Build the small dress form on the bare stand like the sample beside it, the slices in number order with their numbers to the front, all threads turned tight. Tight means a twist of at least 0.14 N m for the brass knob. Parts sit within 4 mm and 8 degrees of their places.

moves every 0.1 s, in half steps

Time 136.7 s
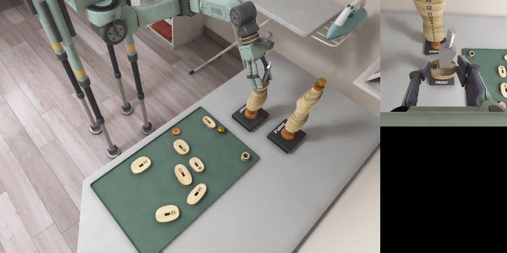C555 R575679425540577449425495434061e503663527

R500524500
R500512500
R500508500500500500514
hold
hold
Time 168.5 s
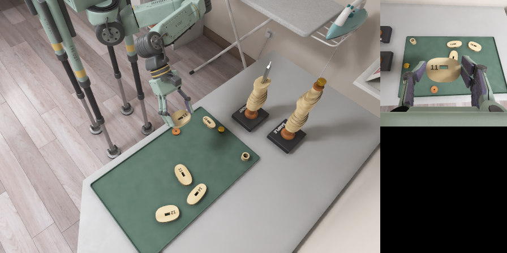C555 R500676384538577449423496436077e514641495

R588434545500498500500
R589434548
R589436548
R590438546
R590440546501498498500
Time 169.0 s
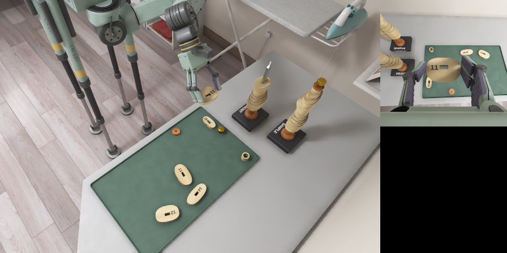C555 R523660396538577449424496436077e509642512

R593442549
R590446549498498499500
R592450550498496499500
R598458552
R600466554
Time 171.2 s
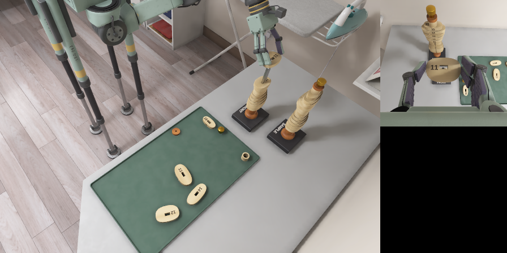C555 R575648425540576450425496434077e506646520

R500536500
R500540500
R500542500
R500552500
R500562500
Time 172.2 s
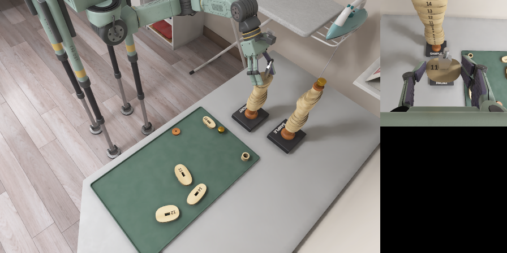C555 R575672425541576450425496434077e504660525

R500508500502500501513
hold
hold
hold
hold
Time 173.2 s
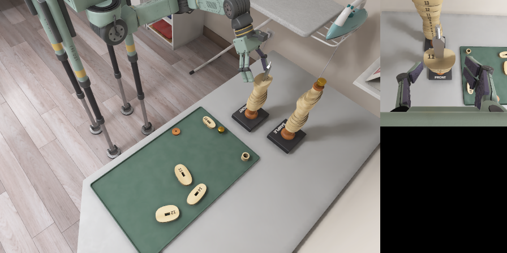C555 R567671429540577450424497435090e501661530

R408502487500510500500
R404514454500512500506
R413524426500512503500
R422530413500512503500
R434530407500512500500
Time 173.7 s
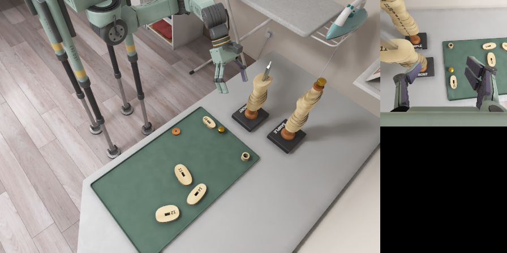C555 R545676414535577446419496442096e501662530

R438532402500512500500e538510441
R442532400500512500500e540508432
R442534403499510502500
R442534403500512500500
R442532403500512500500
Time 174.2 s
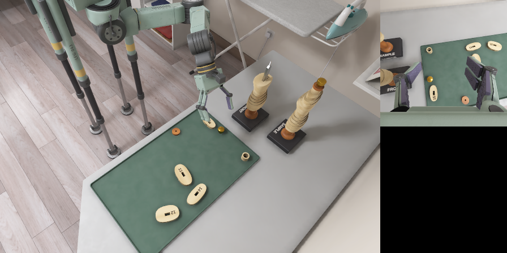C555 R530684389529577444413497450096e511663513

R442530403498512499500
R441532402497510500500
R444532404500510500500
R444532404500510500500
R444530404498512499500
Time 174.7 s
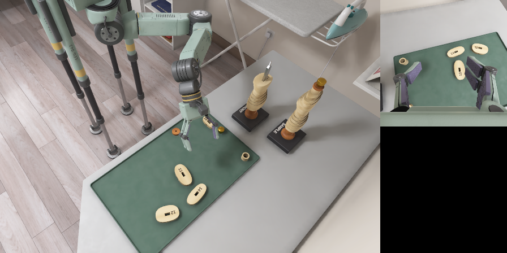C555 R515693364524577441409496459096e517664490

R442532403497512500500
R444532404500512500500
R442534403500510500500
R441536402500510500500
R444538407497510500500
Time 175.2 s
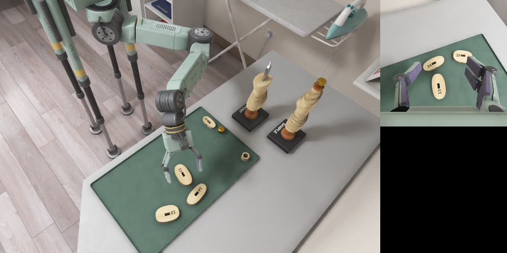C555 R500701339518577439405497468096e517666464

R446540408497512500500
R446548408498512499500
R455550420498508499500
R463552436500506500500
R478544459500504500500
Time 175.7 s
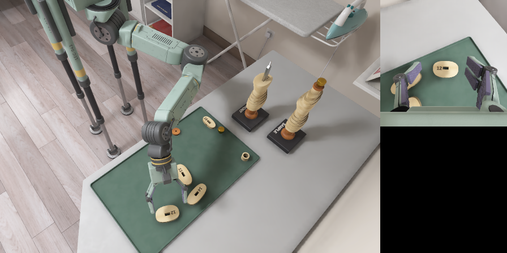C555 R489714319513577438403497475096e511672443

R487538478
R496526492497502500500
R500512497
R503504500
hold
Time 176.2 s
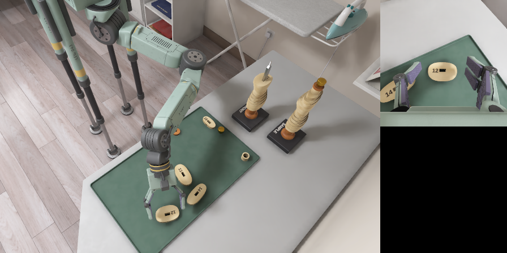C555 R487718317512576437403496476096e509675441

hold
hold
R502512501
R502526501
R502538501
R499538502
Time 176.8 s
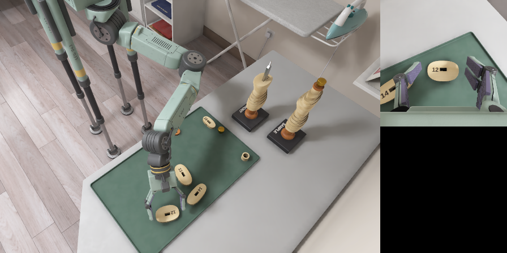C555 R488723317512576437403496476096e509677441

R499530502
R500522500
R500512500
R500508500501500498500
hold
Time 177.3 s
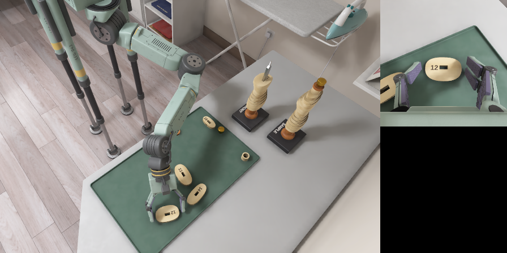C555 R488728317513577437403496476096e508680442

hold
hold
R500500500500500500477
hold
hold
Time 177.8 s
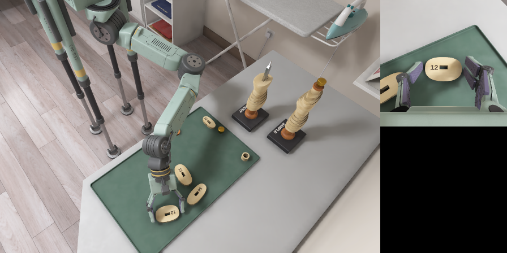C555 R488728317513577437403497476087e508680441

hold
hold
hold
hold
hold
R502480501500500500490
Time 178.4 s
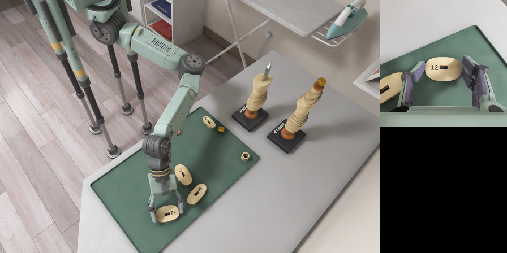C555 R488728317513577437403497476081e508680441

R505458504
R512432514500498500500
R523420527
R535414543500494500500
R547416554500492500500
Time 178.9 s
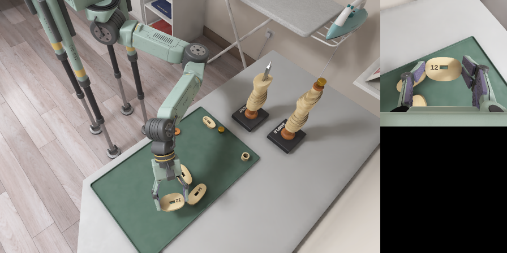C555 R493710324515576437404497473081e512672446

R553424564502492501500
R559430571502492501500
R561438575500490500500e520466577
R563446576500490500500
R565450577502490501500
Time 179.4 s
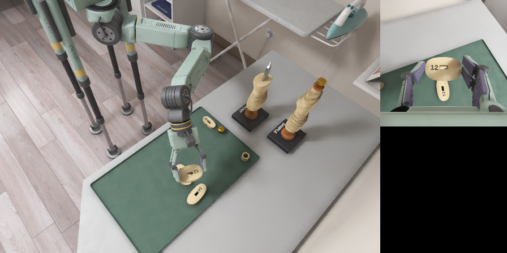C555 R508693342520576439406497466081e517664464

R566450579502488501500
R568450580500488500500
R566450579500488500500
R566448579500488500500
R563446579500488500500
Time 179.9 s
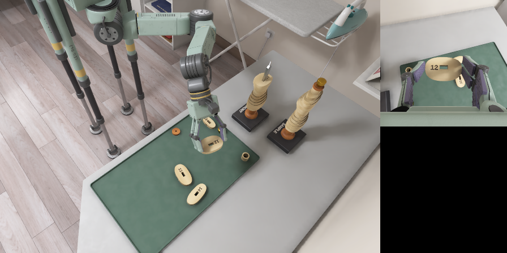C555 R525680362526576441410496456081e518659483

R563444579500488500500
R563442576500488500500
R561440572503488500500
R563436573503488500500
R561434572500486500500
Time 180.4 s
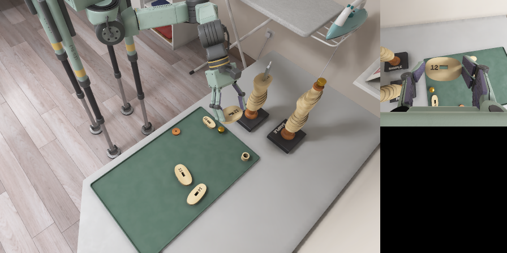C555 R541665382532577444415497447081e515652498

R561434572500486500500
R559436571500486500500
R560438574500488500500
R563446576500488500500
R566452579501490498500
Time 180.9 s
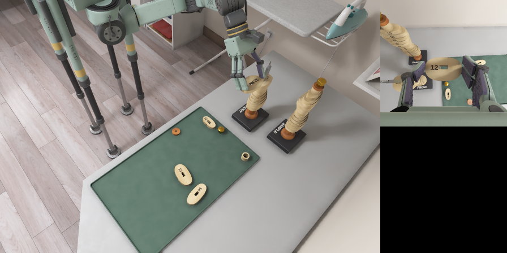C555 R556649401537577448421496438081e512646508

R568464583501490498500
R569474585500492500500
R562486578
R556494569500496500500
R544500552
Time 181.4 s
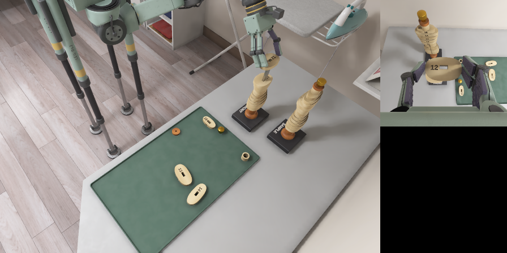C555 R572644421540577450425496434081e508645516

R529502534
R517504520
R509502512
hold
hold
hold
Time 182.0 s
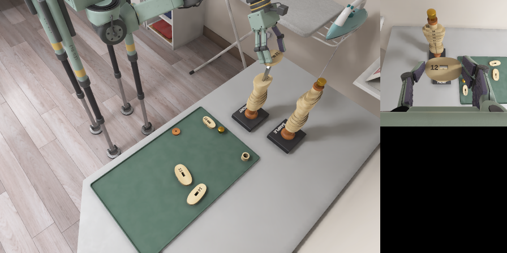C555 R576645425540577450425496434081e507646518

R499506502
R497510500
R499518502
R499524502
R500532500e500528507
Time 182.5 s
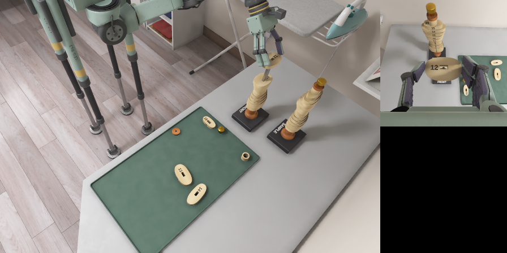C555 R575649425540577450425496434081e507648519

R498536499
R500538500
R500540500
R500552500
R500562500
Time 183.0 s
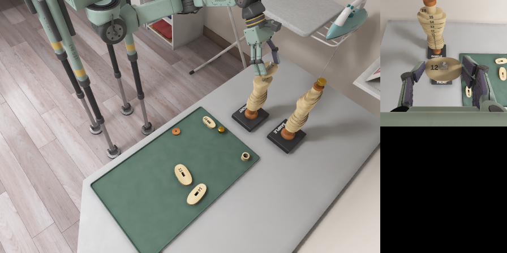C555 R575661425540577450425496434081e506655521

R500558500
R500546500
R500530500
R500518500
R500508500
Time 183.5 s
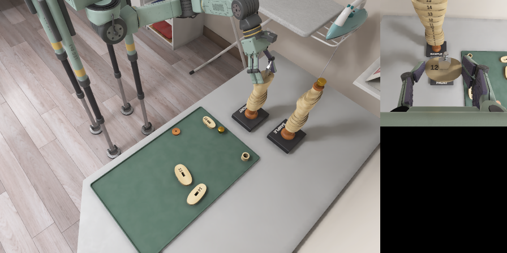C555 R575669425540577450425496434081e505662523

R500504500500500500513
hold
hold
hold
hold
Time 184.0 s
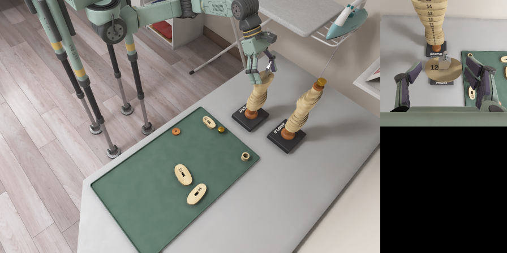C555 R575670425540577450425496434094e505662523

hold
R486496512
R471492526500498500500
R446488537500492500500
R425492531500486500500
R409506505500478500500
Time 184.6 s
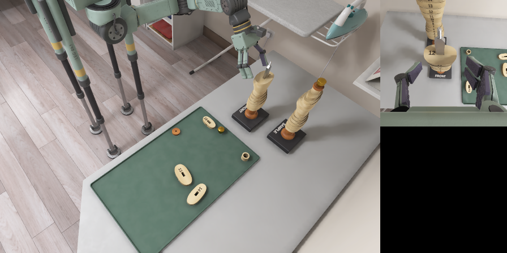C555 R565668431543576452428497430094e500662531

R410520474499468502510
R418532447500464503500
R426538428502462501500
R433542419502462501500
R440544416500462500500
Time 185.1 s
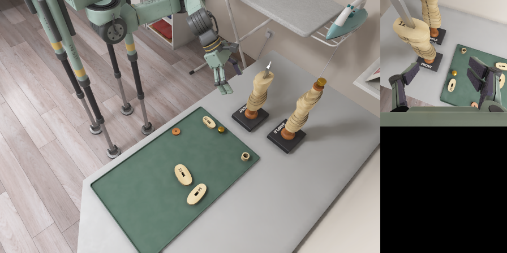C555 R545676418556577468453497412104e505657523

R443544416500462500500
R444542414500462500500
R441544412499462502500e541470356
R441544414499464502500e524444356
R441544414500462500500e508418352
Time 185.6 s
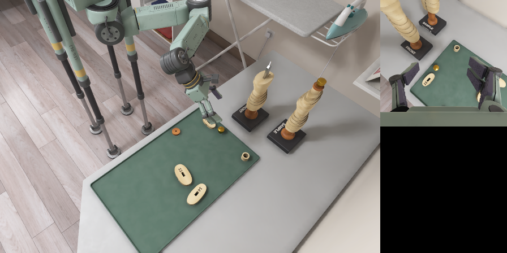C555 R530687396563577488485497401104e517648490

R440540416500462500500e491414347
R440542416500462500500e481446344
R441542414499462502500e471472347
R441546414499464502500e460488352
R440546413499464502500e448490355
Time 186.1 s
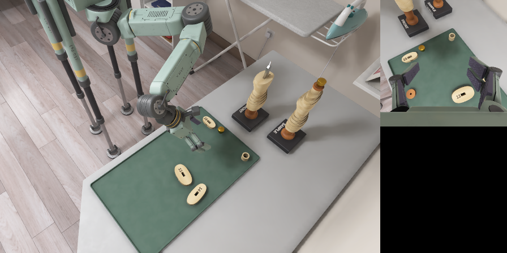C555 R515698374564576510519497402104e511635450

R441550419500466500500e444510367
R445556422500466500500e439518378
R453562433499470502500e440524396
R463558446497478500500e445516420
R477548468497488500500e465518449
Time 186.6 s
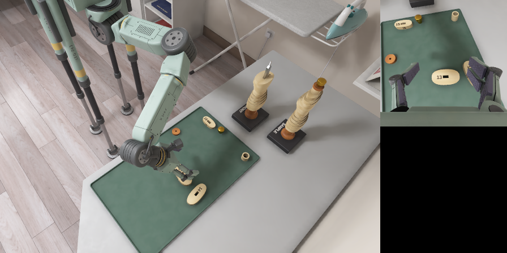C555 R503713356558576528546498411104e496639420

R487540481497494500500
R495526494
R498514499500500500500
R498504499
hold
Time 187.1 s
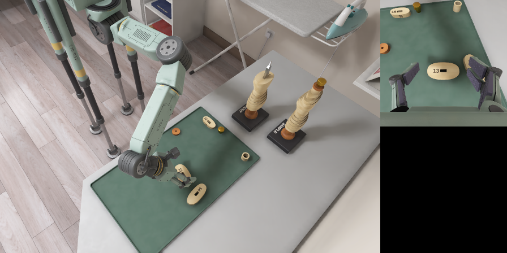C555 R501719353558576529549497413104e493642416

hold
hold
R500514500
R500528500
R500538500
R502538501497498500500
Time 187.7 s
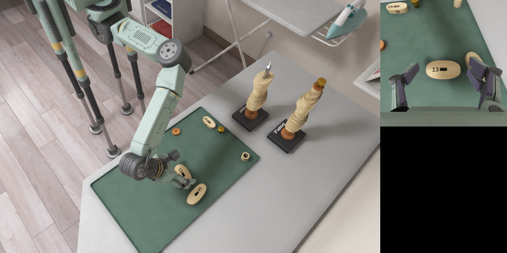C555 R501723353557577529548497412104e493645415

R502530501
R500522500500500500500
R500512497
R500506500
hold
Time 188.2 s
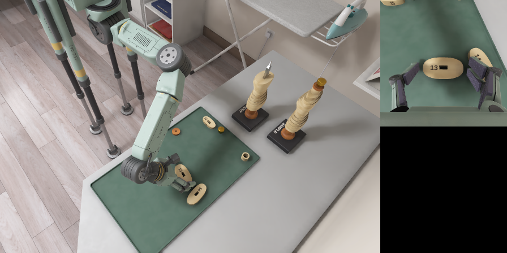C555 R501728353557577529549497413104e493648415

R500502500500500500477
hold
hold
hold
hold
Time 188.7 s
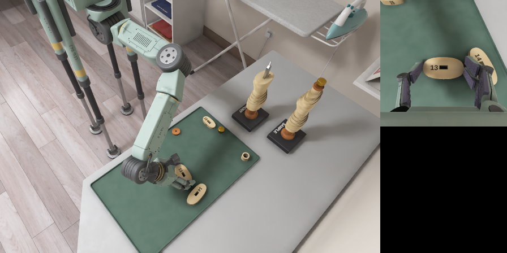C555 R501729353557577529549497413089e493648415

hold
hold
hold
R502480501
R506456502500502500500
R517428507500506500500
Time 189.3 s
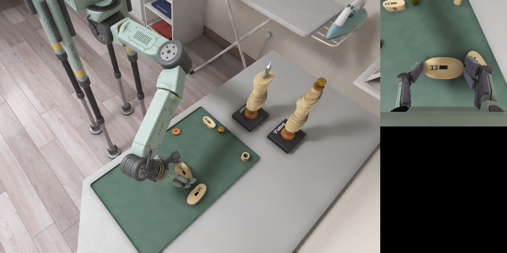C555 R502723353558577528548497412089e493645416

R531414513500510500500
R548408523500518500500
R562410531502524501500
R575416536502528501500
R582424538500530500500
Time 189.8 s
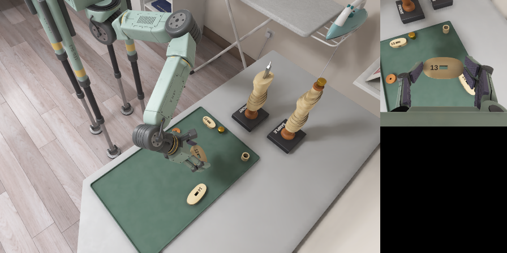C555 R516701360562577517530497405089e500629431

R588432542500532500500e543476604
R590438544501534498500e551508612
R591440545500536500500e549522616
R588440545500536500500e536514616
R585436550500538500500e528516620
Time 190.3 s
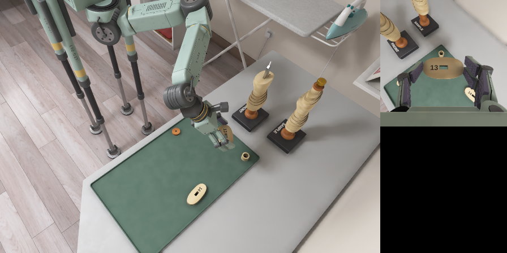C555 R539684372563577497499497400089e511628460

R579434551500540497500e519516616
R571430552500540497500e509510613
R564430552500540500500
R554430552500540500500
R546430552500542500500
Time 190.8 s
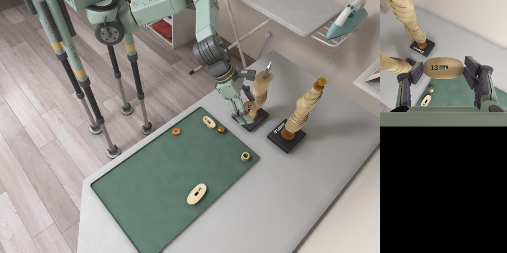C555 R555667385559577474464497407089e513630488

R536430552500542500500
R534428555500540500500
R534432565500540500500
R539436576500538500500
R545448588500534500500
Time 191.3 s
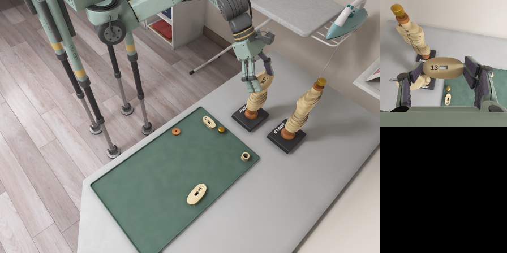C555 R564649402546577455434496425089e508632508

R547462594500526500500
R547480592501518498500
R541492580501512498500
R532500561
R522502544
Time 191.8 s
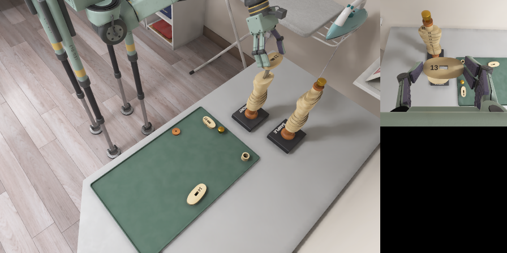C555 R575645422540577450425497434089e505638519

R514502525
R508502513500500500500
hold
hold
hold
R497502500
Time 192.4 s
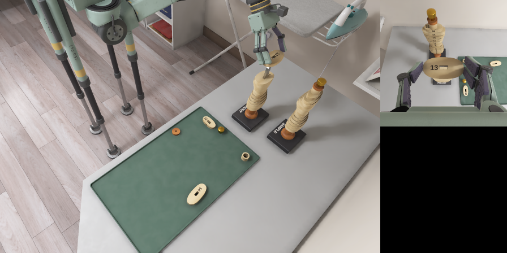C555 R576645424540577450425497434089e504639521

R495506504
hold
R499504502
R500512500
R500522500
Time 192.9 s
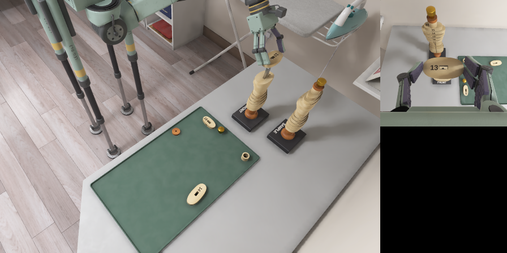C555 R575647425541577450425497434089e504640522

R500532500
R500536500
R500540500
R500540500
R500552500
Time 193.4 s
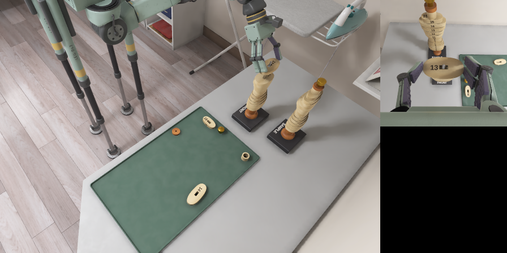C555 R575656425541577450425497434089e504645524

R500560500
R500548500
R500530500
R500514500
R500508500500500500513
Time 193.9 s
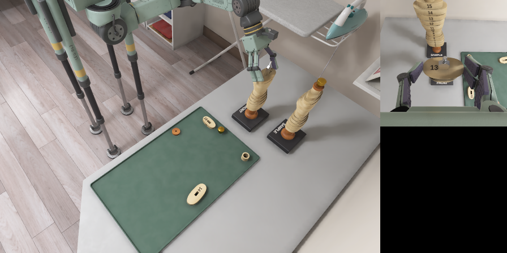C555 R575666425541577450425497434089e503650526

hold
hold
hold
hold
hold
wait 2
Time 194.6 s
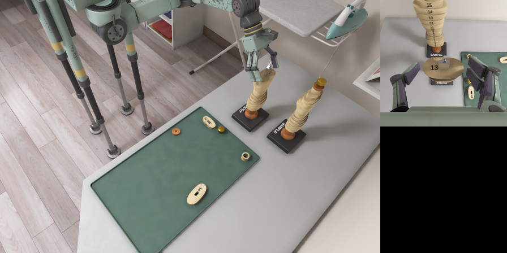C555 R575667425541577450425497434102e503651526

R485496514
R468492526
R442490532500498500500
R420496521
R411512486500496500500
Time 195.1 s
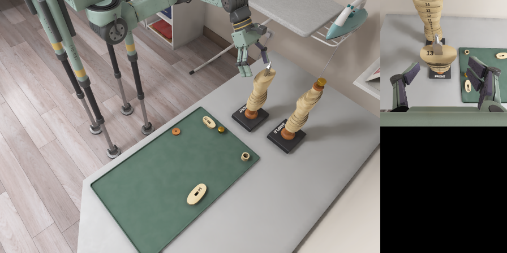C555 R565665430541576451426497433102e497650534

R416526448500494500504
R427540417500494503500e525496469
R440544406500494503500
R451546402500494500500
R454544401500496500500
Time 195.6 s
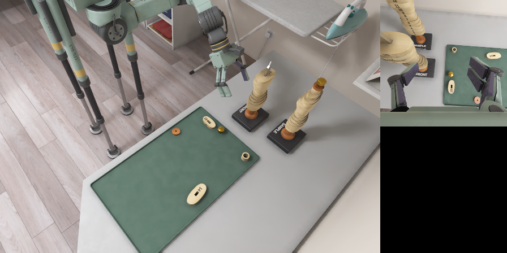C555 R547675411544577453430497429106e503649526

R456544401500496500500
R455546400500496500500
R455544400500496500500
R455544402
R455544402500498500500
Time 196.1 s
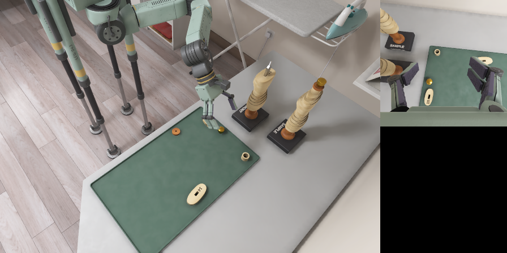C555 R536686385545577455432497427106e514648502

R455544402498496499500
R455544400
R453546398500498500500
R456546401
R455548400
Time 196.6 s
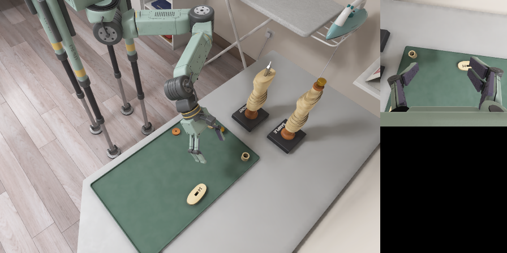C555 R524698359547577456434497425106e518652473

R457552406
R458558409497498500500
R465560422
R472560440
R484552461
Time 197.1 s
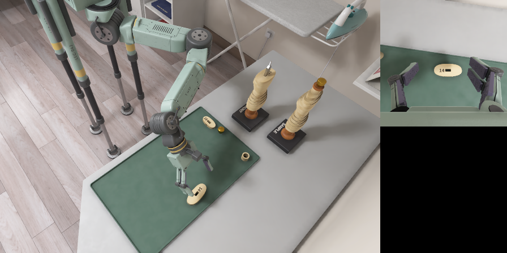C555 R515712338547577456435497424106e514660450

R489542477500500500500
R498524493
R498514499
hold
hold
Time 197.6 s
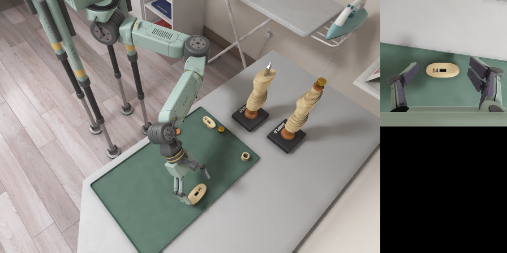C555 R513719335547577456435497424106e513664447

hold
R503512500
R503526500
R502538501
R500538500
